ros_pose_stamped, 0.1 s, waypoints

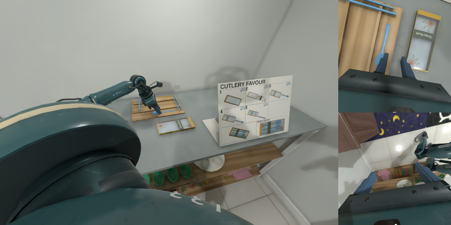R 286 -481 166, 8 16 -98, -87 49 1, 107. L 415 474 65, 36 -22 -91, -51 -86 0, 34. Base. Head 45 40. Camera 89 60 485, 54 54 -64, 71 -71 0
right_pose: {position: {x: 0.2857, y: -0.4806, z: 0.1658}, orientation: {x: -0.504, y: 0.859, z: 0.047, w: 0.074}}
right_gripper: {position: 0.1075}
left_pose: {position: {x: 0.4146, y: 0.4740, z: 0.0648}, orientation: {x: 0.942, y: -0.257, z: 0.209, w: 0.058}}
left_gripper: {position: 0.0343}
base: {forward: 0.0000, left: 0.0000, turn_left: 0.000}
head: {pan: 0.786, tilt: 0.698}

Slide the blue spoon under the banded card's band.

right_pose: {position: {x: 0.2855, y: -0.4815, z: 0.1654}, orientation: {x: -0.504, y: 0.859, z: 0.047, w: 0.074}}
left_pose: {position: {x: 0.4489, y: 0.4976, z: 0.0517}, orientation: {x: 0.919, y: -0.253, z: 0.292, w: 0.076}}
base: {forward: -0.0001, left: 0.0000, turn_left: 0.000}
head: {pan: 0.777, tilt: 0.698}
